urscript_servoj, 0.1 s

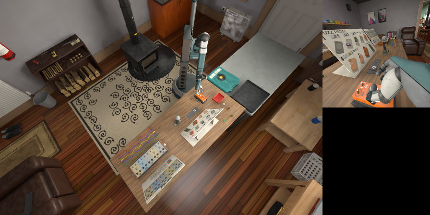R joints 87 36 117 -31 60, 125 -619 104, 54 -50 -68, -66 -75 2, 17, tips 17 24 106, 17 69 108, 6 43 74. Torso joints 640. Base. Camera -101 -1498 1551, -13 41 -90, 99 15 -7
servoj([1.5246, 0.6299, 2.0399, -0.5441, 1.0453])
rq_move(210)
set_thumb([0.017, 0.024, 0.106])
set_index([0.017, 0.069, 0.108])
set_middle([0.006, 0.043, 0.074])
set_torso([0.640])
set_base([0.000, 0.000, 0.0000])

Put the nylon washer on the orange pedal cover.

servoj([1.5247, 0.6195, 2.0413, -0.5350, 1.0452])
rq_move(215)
set_thumb([0.017, 0.026, 0.106])
set_index([0.017, 0.067, 0.108])
set_middle([0.006, 0.044, 0.073])
